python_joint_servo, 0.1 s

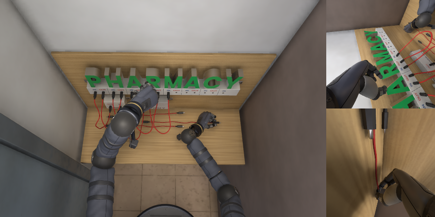R joints 36 9 -41 73 -35 -84 15, 650 -242 11, 5 -82 -57, 100 2 6, 1, tips 14 34 124, 16 56 126, 6 44 64, -9 41 57, -21 40 52. L joints 75 6 -21 103 29 -109 -52, 605 105 448, 75 34 -57, -34 93 10, 11, tips 15 -28 124, 15 -66 125, 6 -43 74, -10 -40 66, -22 -39 60. Torso joints 703. Base. Camera 190 21 1287, 39 1 -92, 2 -100 0
right.servo_j([0.632, 0.156, -0.710, 1.278, -0.615, -1.467, 0.262])
right.gripper.move(0.001)
right.move_thumb(0.014, 0.034, 0.124)
right.move_index(0.016, 0.056, 0.126)
right.move_middle(0.006, 0.044, 0.064)
right.move_ring(-0.009, 0.041, 0.057)
right.move_little(-0.021, 0.040, 0.052)
left.servo_j([1.307, 0.103, -0.362, 1.790, 0.511, -1.897, -0.905])
left.gripper.move(0.011)
left.move_thumb(0.015, -0.028, 0.124)
left.move_index(0.015, -0.066, 0.125)
left.move_middle(0.006, -0.043, 0.074)
left.move_ring(-0.010, -0.040, 0.066)
left.move_little(-0.022, -0.039, 0.060)
torso.move(0.703)
base.move(0.000, 0.000, 0.000)

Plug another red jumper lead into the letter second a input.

right.servo_j([0.618, 0.200, -0.688, 1.370, -0.555, -1.456, 0.192])
right.gripper.move(0.000)
right.move_thumb(0.016, 0.050, 0.119)
right.move_index(0.019, 0.039, 0.119)
right.move_middle(0.006, 0.044, 0.063)
right.move_ring(-0.010, 0.042, 0.056)
left.servo_j([1.318, 0.119, -0.385, 1.786, 0.533, -1.884, -0.882])
left.gripper.move(0.016)
left.move_thumb(0.015, -0.025, 0.125)
left.move_index(0.015, -0.068, 0.125)
left.move_ring(-0.010, -0.039, 0.065)
left.move_little(-0.021, -0.039, 0.059)
